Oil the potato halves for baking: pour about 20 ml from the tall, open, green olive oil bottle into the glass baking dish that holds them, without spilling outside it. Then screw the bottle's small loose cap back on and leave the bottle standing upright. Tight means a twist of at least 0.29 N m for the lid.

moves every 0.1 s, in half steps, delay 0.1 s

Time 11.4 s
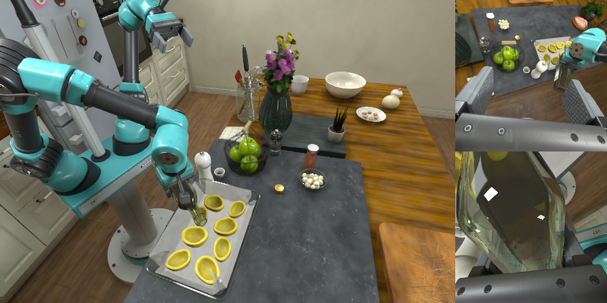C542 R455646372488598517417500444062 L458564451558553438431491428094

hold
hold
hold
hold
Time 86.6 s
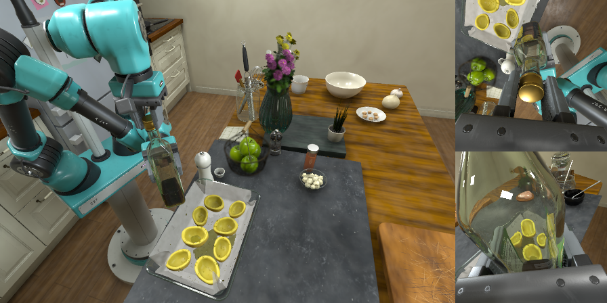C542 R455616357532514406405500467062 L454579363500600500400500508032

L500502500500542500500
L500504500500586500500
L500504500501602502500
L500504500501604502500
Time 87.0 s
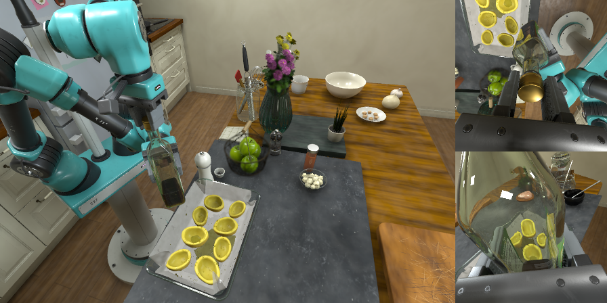C542 R455616357532514406405500467062 L454579363500600500412500547032

L500504500500604500500
L499504498500602500500
L501504498501584502500
L501504498501556502500
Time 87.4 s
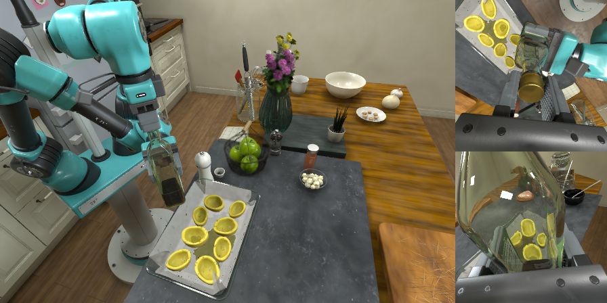C542 R455616357532514406405500467062 L454579363500600500468500595032

L500504500500540500500
L500504500500536500500
L500504500498536501500
L499504498500536500500
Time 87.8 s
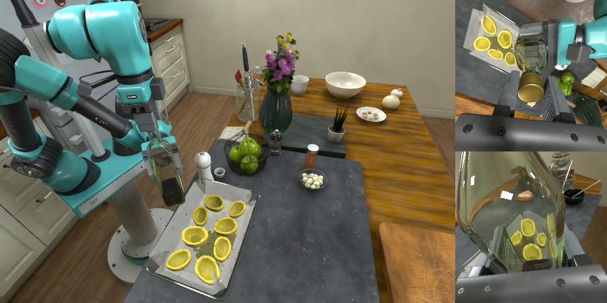C542 R455616357532514406405500467062 L454579363500600500498500600032

L499504498500550500500
L499504498500578500500
L500504500498596501500
L498504499498604501500
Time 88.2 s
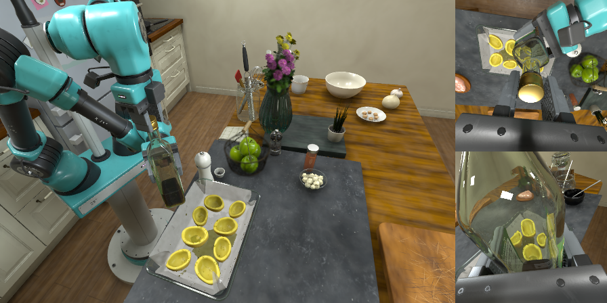C542 R455616357532514406405500468062 L454579363500600500544499590032

L499504498500594500500
L499504498501568502500
L499504498499544502500
L498504499498536501500
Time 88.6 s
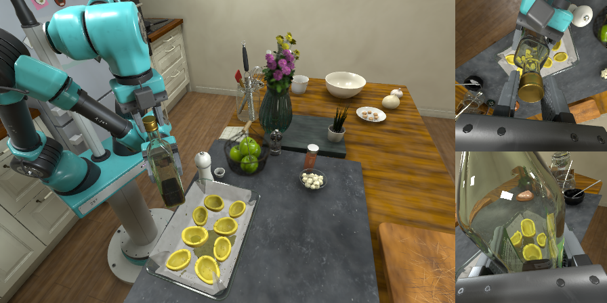C542 R455616357532514406405500468062 L454579363500600501587500550032

L498504499498536501500
L499504498498536501500
L499504498499536502500
L498504499499536502500
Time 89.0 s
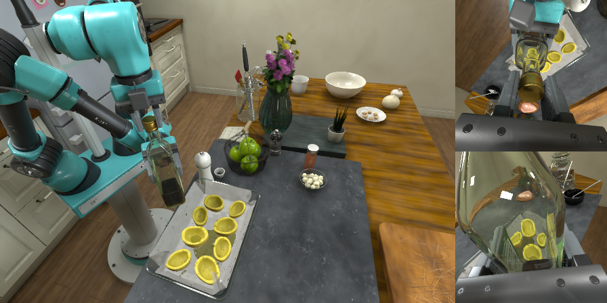C542 R455616357532514406405501468062 L453579363500600500597499525032

L498504499498534501500
L498504499500536500500
L499504498501536502500
L499504498499534502500
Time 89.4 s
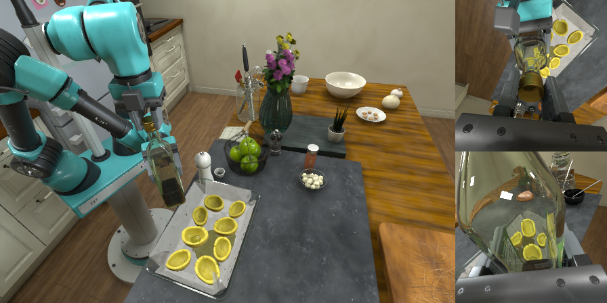C542 R455616357532514406405501468062 L453579363501600501600499498032

L498504501499538502500
L498504501499562502500
L498504499499588502500
L498504499501602502500
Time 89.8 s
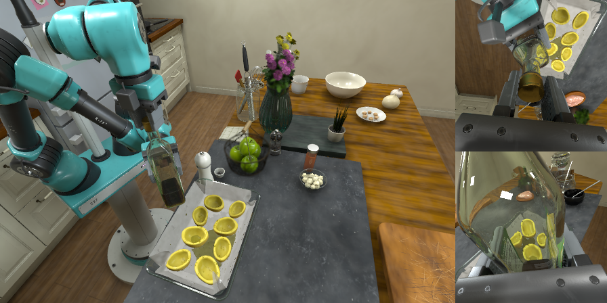C542 R455616357532514406405501468062 L453579363500600500592500460032

L498504501501604502500
L498504501499604502500
L498504501499604502500
L498504501501604502500
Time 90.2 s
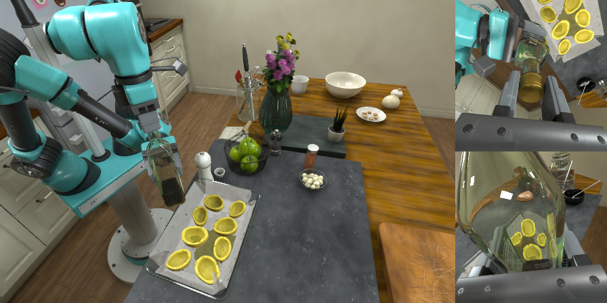C542 R455616357532514406405501467062 L453580363500600500537500407032

L500504500501604502500
R500498500 L500500500500474500500
R500498500500498500500
R498498499
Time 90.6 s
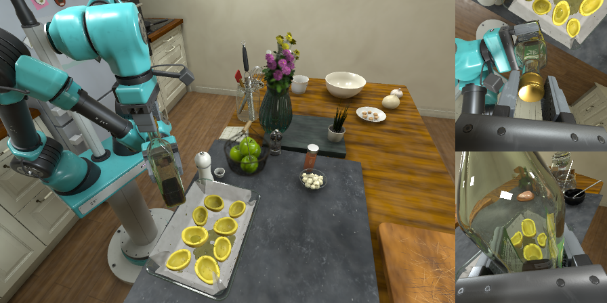C542 R455616357533514407406501467062 L453580363500600500508500400032

hold
hold
hold
hold
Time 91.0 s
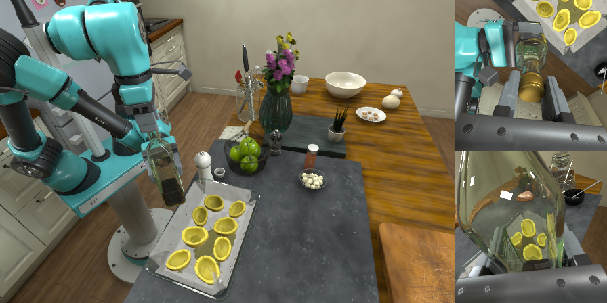C542 R455616357532513406405501467062 L453580363500600500521500402032

hold
hold
hold
hold
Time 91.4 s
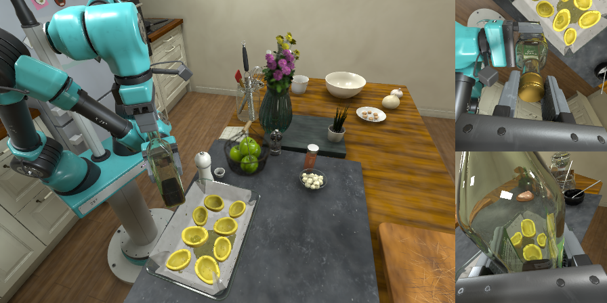C542 R455616357532513406405501468062 L453580363500600500520500402032

hold
hold
L500500500500506500500
L500500500500514500500
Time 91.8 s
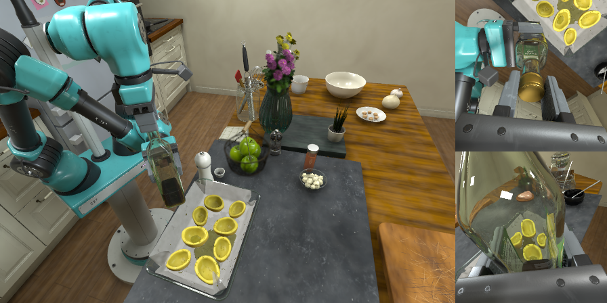C542 R455616357532513406405501468062 L453580363500600500520500402032

L500500500500520500500
L500500500500522500500
R500498500500496500500 L500500500500520500500
L500500500499520498500
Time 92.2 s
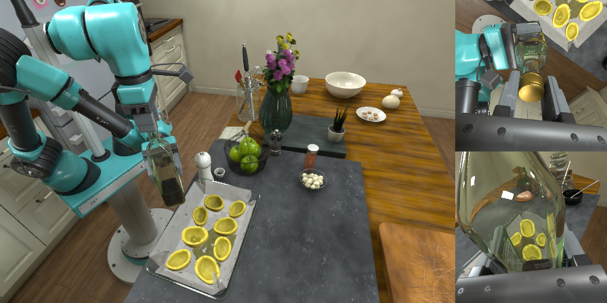C542 R455616357531514406405501469062 L453580363500600500507500400032

L500500500499516498500
L500500500500512500500
L500500500500510500500
L500500500500510500500
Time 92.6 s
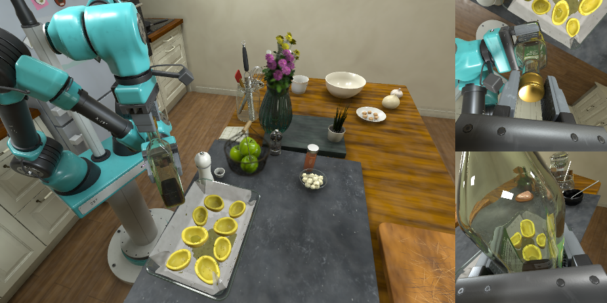C542 R454616357531513406405500469062 L453580363500600500498500400032

L500500500500510500500
L500500500500510500500
L500500500500510500500
R501498502500496500500 L500500500500508500500
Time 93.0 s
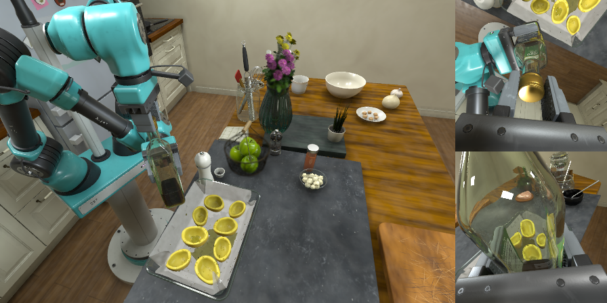C542 R454616357531514406405501468062 L453580363501600500492500400032

L500500500500508500500
L500500500500508500500
L500500500500508500500
L500500500500510500500
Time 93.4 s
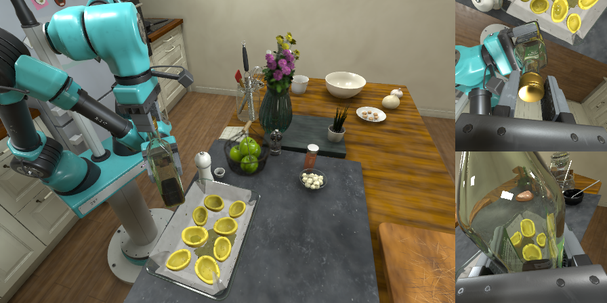C542 R454616357532514406405500468062 L453580363501600500489501401032

L500500500500516500500
L500500500500518500500
L500500500500516500500
L500500500500512500500
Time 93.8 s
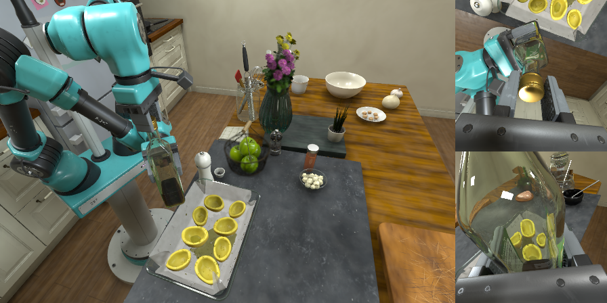C542 R454616357531514406405501468062 L453580363501600501480501402032

L500500500500510500500
L500500500500510500500
L500500500500510500500
L500500500500510500500
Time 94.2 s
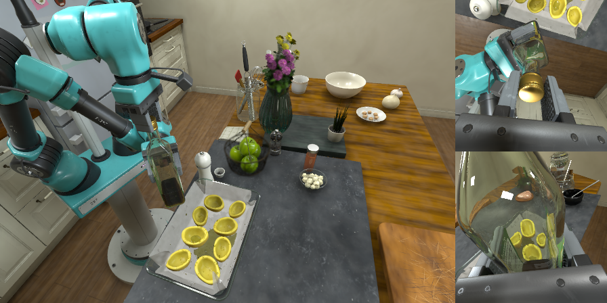C542 R454616357531514406405501468062 L453580363501600501474501403031

L500500500500510500500
L500500500500510500500
L500500500500510500500
L500500500500510500500
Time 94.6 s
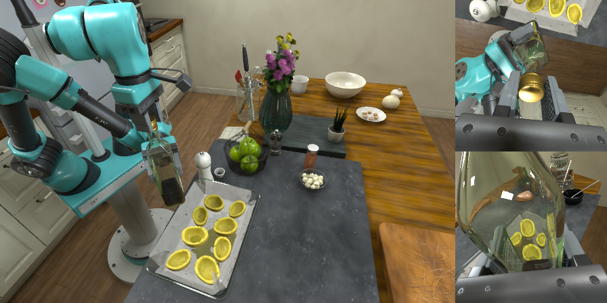C542 R454616357531514406405501468062 L453580363500600501470501405031

L500500500500510500500
L500500500500510500500
R500498500 L500500500500502500500
hold
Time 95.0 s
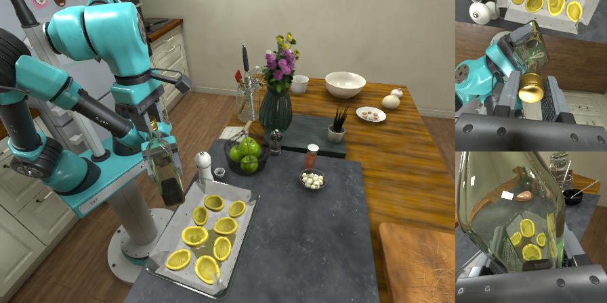C542 R454616357531514406405501469062 L453580363500600501466501406032

hold
hold
hold
hold
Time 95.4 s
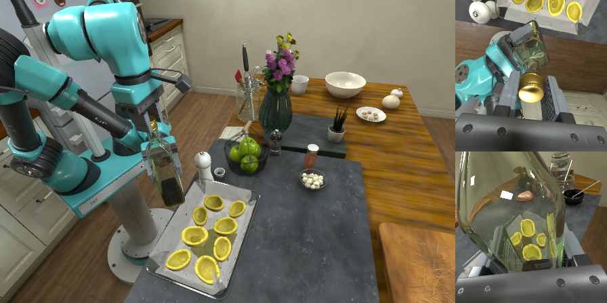C542 R454616357532514406405500468062 L453580363500600500467501406031

L500500500500500500500
R500498500500500500500
L500500500500504500500
L500500500500510500500
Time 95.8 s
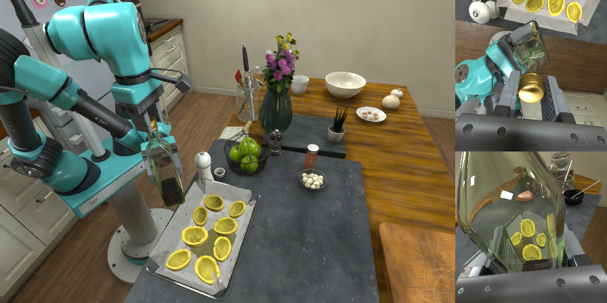C542 R454616357532514406405500468062 L453579363500600500467500406031

L500500500500512500500
L500500500500514500500
R500498500 L500500500500500500500
L500500500500496500500
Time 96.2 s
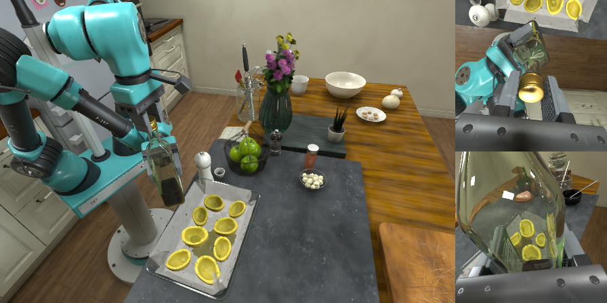C542 R454616357530514406405500470062 L453579363500600500462500407032

R498498499500498500500
hold
hold
hold
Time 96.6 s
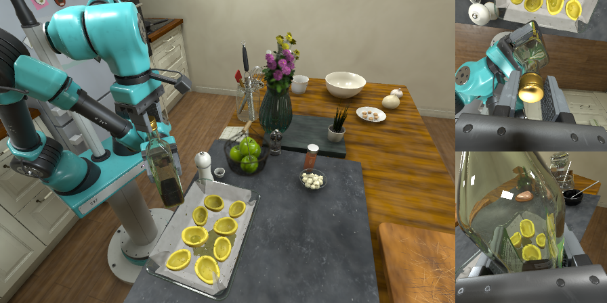C542 R454616357532514406405500468062 L453579363500600500464500407031

hold
hold
hold
hold
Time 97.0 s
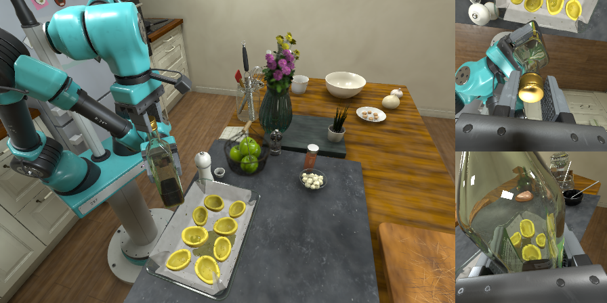C542 R454616357532514406405500468062 L453579363500600500464500407031

hold
hold
hold
L500500500500498500528
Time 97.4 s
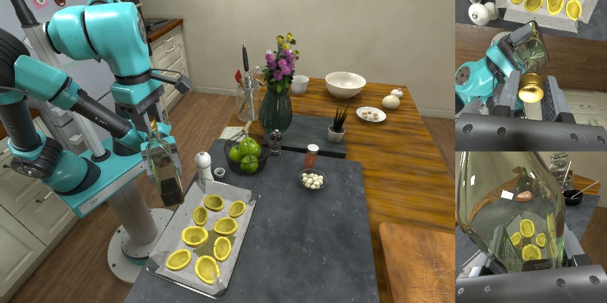C542 R454616357532514406405500468062 L453579363500600500464500407031

hold
hold
R501498502500502500500
hold
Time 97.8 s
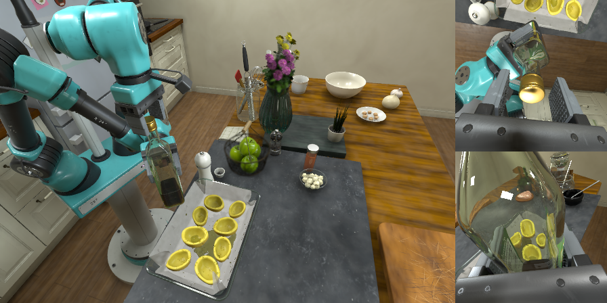C542 R454616357532514406405500468062 L453579363500600500465500406059

hold
L500498500
L501482502
R500500500 L502462506
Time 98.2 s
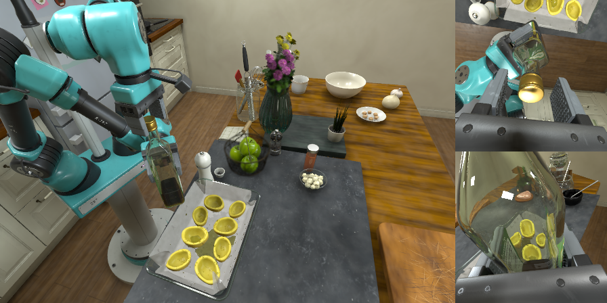C542 R454616357531514406405500469062 L453579363500600500465500406059

L506444523497500497500
L515434546494500493500
L521444571491498488500
R500498500500502500500 L527474584490498486500
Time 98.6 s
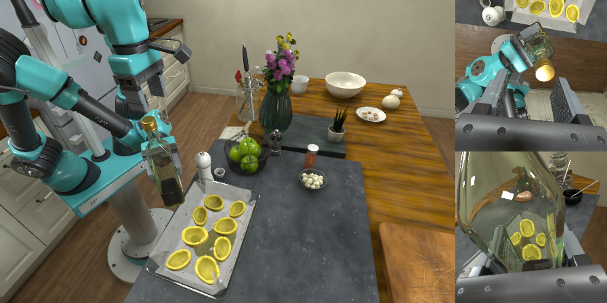C542 R454616357531514406405500469062 L455566370504600497465498406059

L528494594488498485500
L528508594488498485500
R500498500 L526514595488498485500
L527520592488498485500
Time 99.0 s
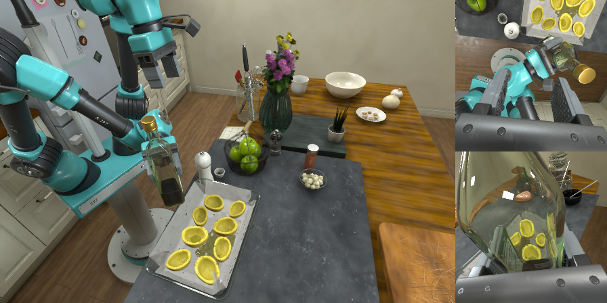C542 R454616357530514406405500470062 L462566390515598488466494406059

L526522595488500485500
L525522593488500485500
L525524593488498485500
L525524593488498485500
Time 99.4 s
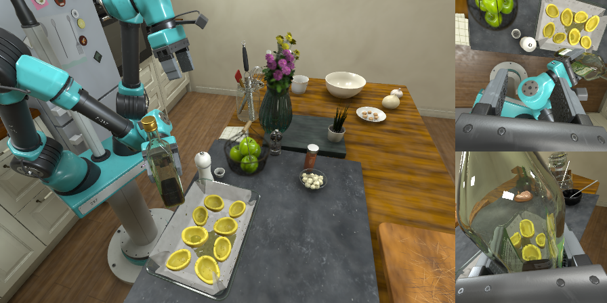C542 R454616357530514406405500470062 L467571411527594479466489407059

L523522585490498486500
L520520573491498488500
L516516558494498491500
L511510541496498493500
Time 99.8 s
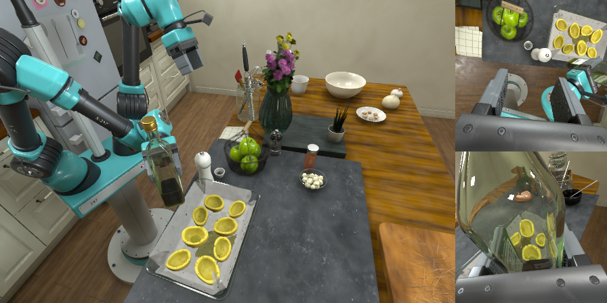C542 R454616357530514406405500470062 L472576429536589472466484407059

L505506519497500497500
L502502508
hold
L500500500
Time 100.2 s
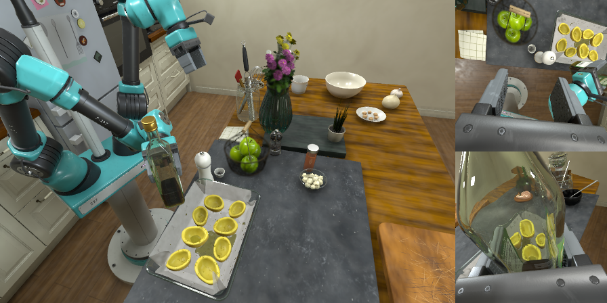C542 R454616357530514406405500470062 L473577432538588470466483408059

hold
hold
hold
hold
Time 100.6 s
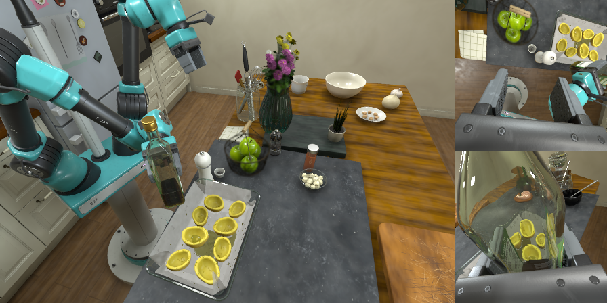C542 R454616357530514406405500470062 L473577433538588470466484408059

hold
hold
hold
hold
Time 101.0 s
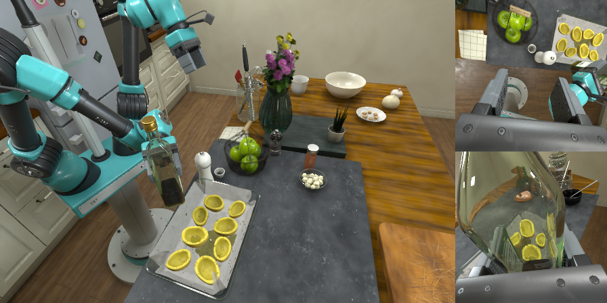C542 R454616357530514406405500470062 L473577433538588470466484408059

hold
hold
hold
hold
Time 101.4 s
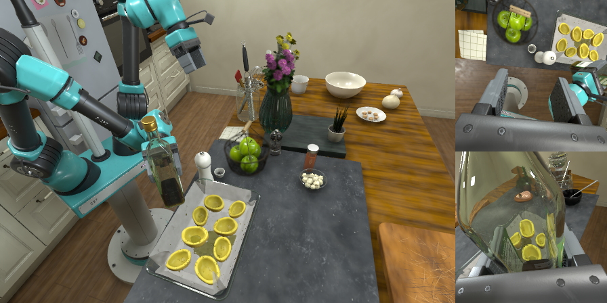C542 R454616357530514406405500470062 L473577433538588470466484408059

hold
R518494489500498500500
R541490476
R565486464500496500500
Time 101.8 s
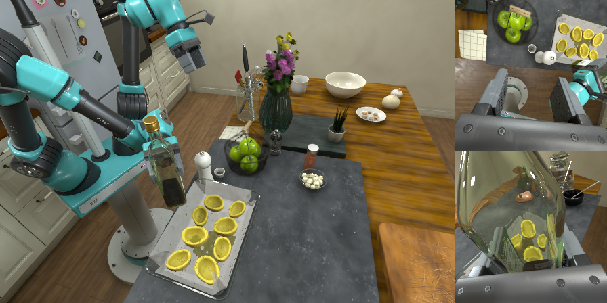C542 R457615355531514406405500469062 L473577432538588470466484408059

R581484453500494500500
R589486447500494500500
R592486448498494501500
R592490448498494501500
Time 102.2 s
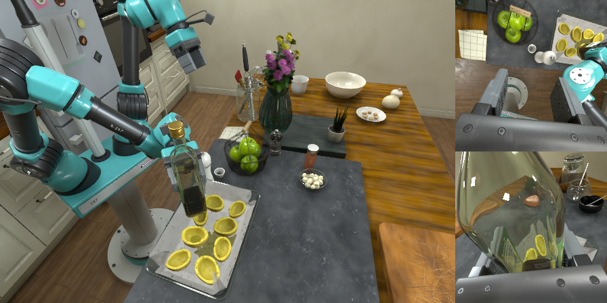C542 R475613345534514407406500466062 L473577432538588470466484408059

R591496446500494500500
R591498446500494500500
R591500446500494500500
R590500449500494500500
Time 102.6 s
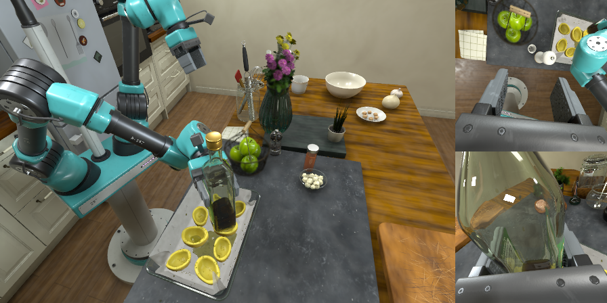C542 R495612333537514408407500463062 L473577432538588470466484408059

R589500447500494500500
R591500446500494500500
R590500449498494499500
R590504449498494499500
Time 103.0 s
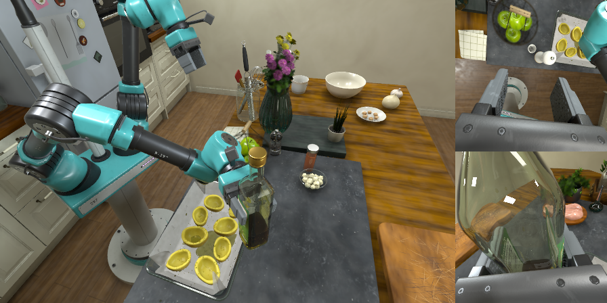C542 R514612321540514410409500459062 L473577433538588470466484408059

R586512450500494500500
R571540458500494500500
R552568469
R531580483
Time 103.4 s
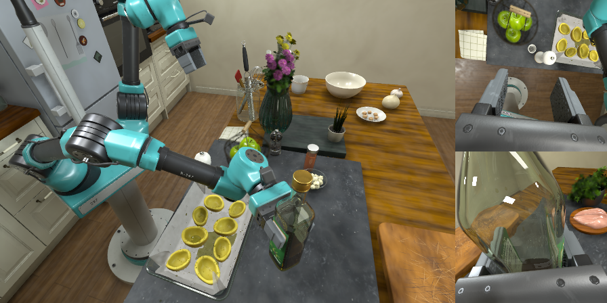C542 R531619311544514411410500456062 L473577432538588470466484408059

R512574492
R503560495
R502542499
R502524499
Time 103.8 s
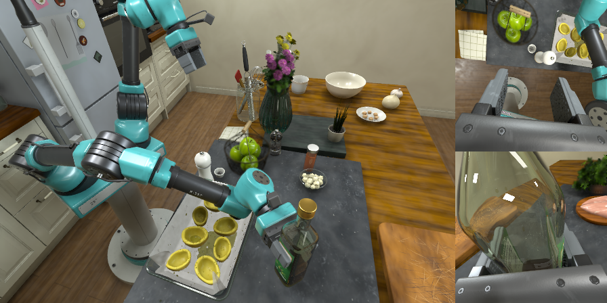C542 R534634309544513411410500456062 L473577432538588470466484408059

R500516500
R500508500
R500504500
hold
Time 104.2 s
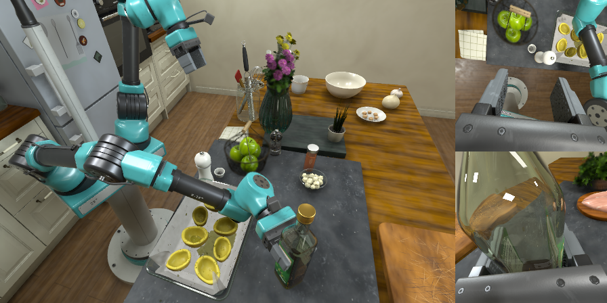C542 R534637309544514411410500455062 L473577433538588470466484408059

hold
hold
hold
hold
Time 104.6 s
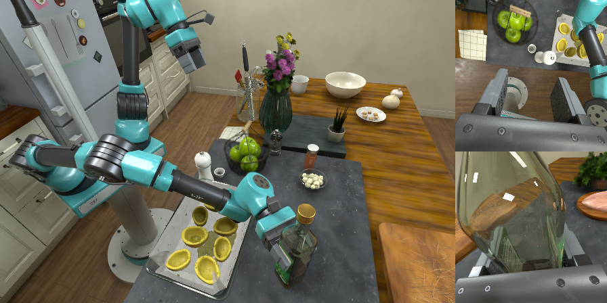C542 R534637309544513411410500455062 L473577433538588470466484408059

hold
hold
R500498500
hold
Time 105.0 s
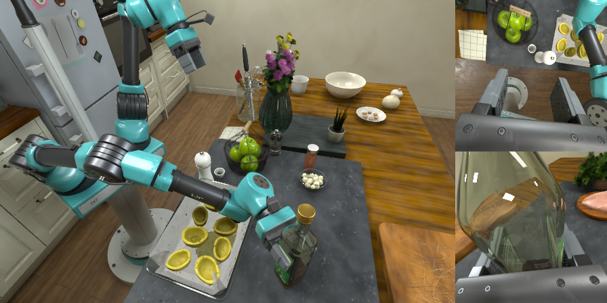C542 R534637309544513411410500455062 L473577433538588470466484408059

hold
hold
hold
hold
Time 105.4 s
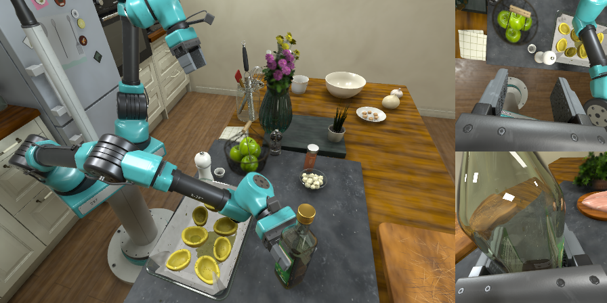C542 R534637309544514411410500455062 L473577432538588470466484408059

hold
hold
R500500500500500500532
hold
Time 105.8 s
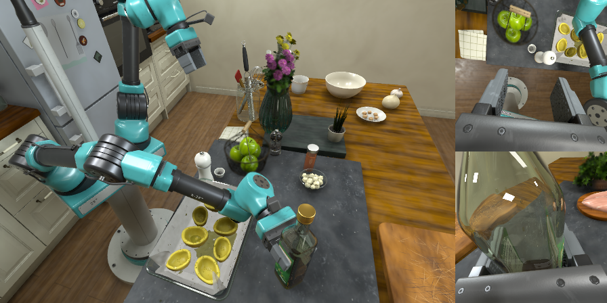C542 R534637309544514411410500455062 L473577432538588470466484408059

hold
hold
hold
hold
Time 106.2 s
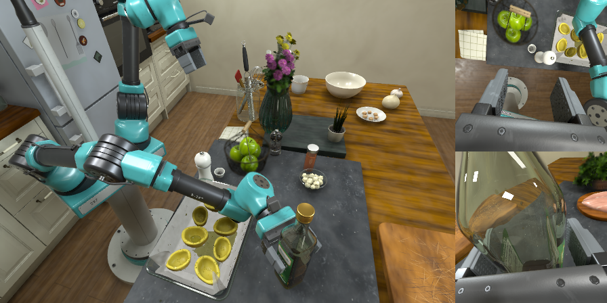C542 R534637309544513411410500455093 L473577433538588470466484408059

hold
R492498515
R482494534
R472486555
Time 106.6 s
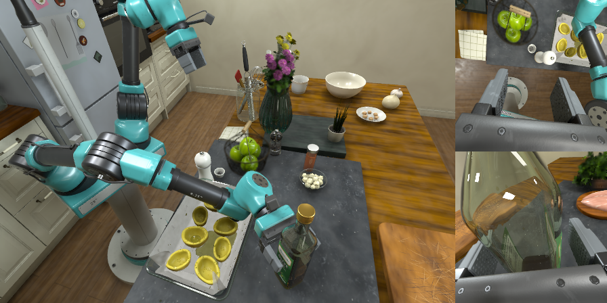C542 R533637311544513411410500455094 L473577433538588470466484408059

R463482570
R455464572501498504500
R453452563504498507500
R449436547505498509500
